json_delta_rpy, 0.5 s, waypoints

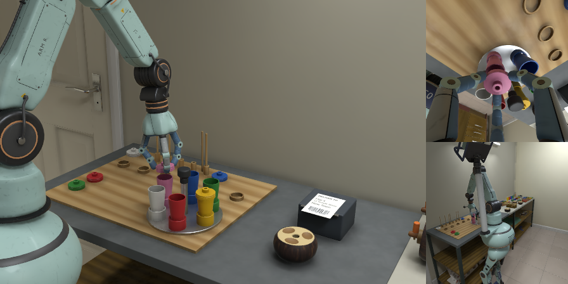R 384 -104 141, -1 -13 -99, 31 -94 12, 45, tips 0 -30 146, 27 15 146, -27 16 146. Base. Camera -617 -914 683, 79 51 -35, 55 -84 1

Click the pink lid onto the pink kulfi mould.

{"arm": {"position": {"x": 1.2, "y": 5.6, "z": -20.5}, "rotation": {"roll": -0.4, "pitch": 0.0, "yaw": 0.3}, "grip": 0.21, "thumb": {"thumb_x": 0.0, "thumb_y": 10.9, "thumb_z": -3.9}, "index": {"index_x": -16.0, "index_y": -8.4, "index_z": -6.2}, "middle": {"middle_x": 16.5, "middle_y": -8.6, "middle_z": -6.0}}, "base": {"forward": 0.1, "left": 0.0, "turn_left": 0.0}}
